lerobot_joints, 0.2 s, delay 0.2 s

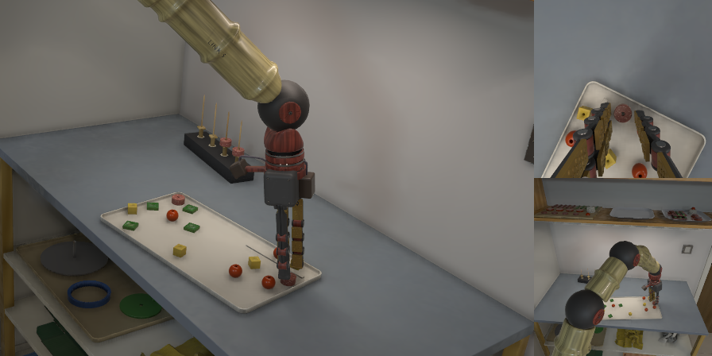R joints 15 34 22 74 -5 42 29, 722 -207 42, 12 -10 -99, -65 -76 0, 32. Torso joints 29. Base. Camera 134 -1196 691, 43 81 -40, 90 -42 12
{"j1.pos": 15.4, "j2.pos": 34.1, "j3.pos": 22.3, "j4.pos": 73.7, "j5.pos": -5.3, "j6.pos": 41.6, "j7.pos": 28.6, "grip.pos": 24, "t1.pos": 28.7, "forward.pos": 0.0, "left.pos": 0.0, "turn_left.pos": 0.0}

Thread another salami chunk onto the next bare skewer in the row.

{"j1.pos": 15.4, "j2.pos": 34.9, "j3.pos": 22.9, "j4.pos": 73.5, "j5.pos": -5.4, "j6.pos": 40.3, "j7.pos": 28.7, "grip.pos": 24, "t1.pos": 28.7, "forward.pos": -0.1, "left.pos": 0.1, "turn_left.pos": 0.0}
